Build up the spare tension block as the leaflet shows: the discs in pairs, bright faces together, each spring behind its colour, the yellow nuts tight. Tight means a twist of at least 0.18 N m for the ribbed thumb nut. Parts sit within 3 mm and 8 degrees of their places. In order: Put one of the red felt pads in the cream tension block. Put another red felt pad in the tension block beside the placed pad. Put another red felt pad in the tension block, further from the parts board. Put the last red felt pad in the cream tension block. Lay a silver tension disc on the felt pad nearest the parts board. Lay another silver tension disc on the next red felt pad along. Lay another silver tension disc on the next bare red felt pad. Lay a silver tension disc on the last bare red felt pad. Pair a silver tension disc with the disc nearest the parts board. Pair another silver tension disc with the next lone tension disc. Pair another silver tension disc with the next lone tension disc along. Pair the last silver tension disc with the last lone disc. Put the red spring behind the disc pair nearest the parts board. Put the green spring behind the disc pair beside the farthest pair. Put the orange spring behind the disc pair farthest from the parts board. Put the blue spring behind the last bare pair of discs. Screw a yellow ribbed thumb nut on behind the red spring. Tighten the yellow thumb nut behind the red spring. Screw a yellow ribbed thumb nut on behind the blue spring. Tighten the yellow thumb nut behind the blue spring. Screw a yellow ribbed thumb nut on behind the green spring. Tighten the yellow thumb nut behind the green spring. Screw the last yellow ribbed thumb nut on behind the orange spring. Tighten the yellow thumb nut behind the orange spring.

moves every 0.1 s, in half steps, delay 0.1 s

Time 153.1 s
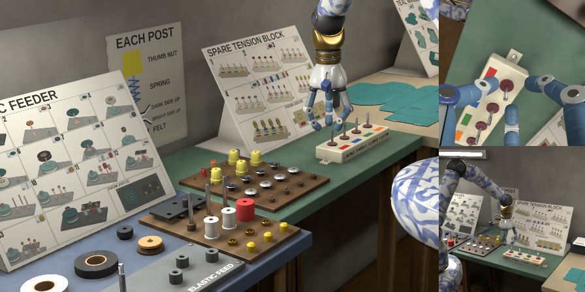C519 R554625634500600501424500565036t500474647i523513647m477513647e578512574

R436510422
R440510427
R445508431e478500461
R452512442
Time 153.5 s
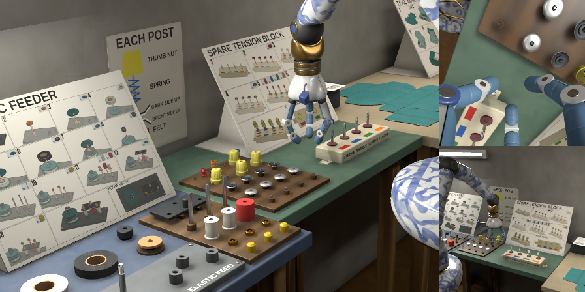C519 R541627618500600500424500565036t500474647i523513647m477513647e574511565

R461518453
R475526471
R488530485
R495526493
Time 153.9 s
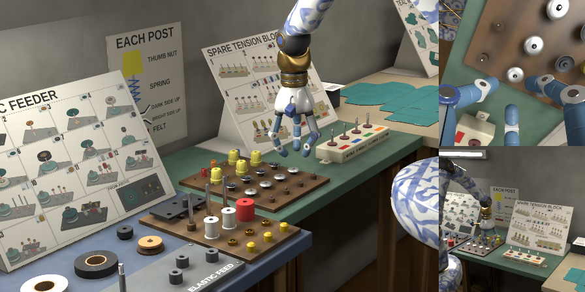C519 R535632611500600500424500565036t500474647i523513647m477513647e569514562

R500516498
R500508500
hold
hold
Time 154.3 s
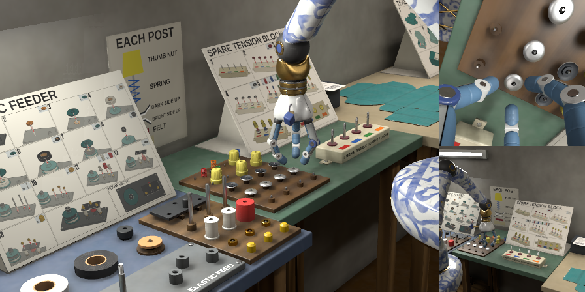C519 R535634610500600500424500565036t500474647i523513647m477513647e568515563

hold
R500504502
R500508502
R500516502
R500522502
